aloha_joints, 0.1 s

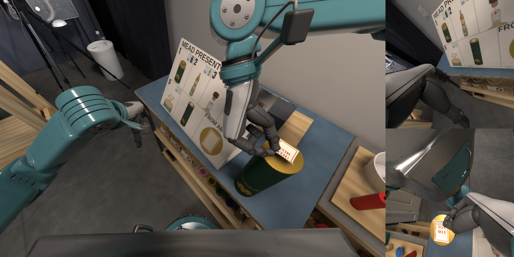R joints 121 24 -98 111 138 -102 -6, 280 -150 267, -34 -78 -52, -40 62 -67, 0, tips 16 43 123, 17 54 124, 7 45 63. L joints 47 34 -41 139 28 -113 58, 433 159 124, 0 0 -100, -100 0 0, 96, tips 15 12 123, 21 -106 124, 4 -106 125. Torso joints 255. Base. Camera 162 -1 499, 58 -1 -81, -2 -100 0
[0.828, 0.594, -0.724, 2.425, 0.480, -1.967, 1.014, 1.00, 0.015, 0.012, 0.123, 0.021, -0.106, 0.124, 0.004, -0.106, 0.125, 2.109, 0.419, -1.718, 1.945, 2.412, -1.775, -0.111, 0.00, 0.016, 0.043, 0.123, 0.017, 0.054, 0.124, 0.007, 0.045, 0.063, 0.255, 0.000, 0.000, 0.000]

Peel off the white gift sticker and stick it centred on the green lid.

[0.827, 0.595, -0.724, 2.426, 0.481, -1.968, 1.014, 1.00, 0.015, 0.012, 0.123, 0.021, -0.106, 0.124, 0.004, -0.106, 0.125, 2.072, 0.451, -1.698, 1.932, 2.436, -1.767, -0.158, 0.00, 0.018, 0.053, 0.119, 0.018, 0.045, 0.121, 0.007, 0.045, 0.064, 0.255, 0.000, 0.000, 0.000]
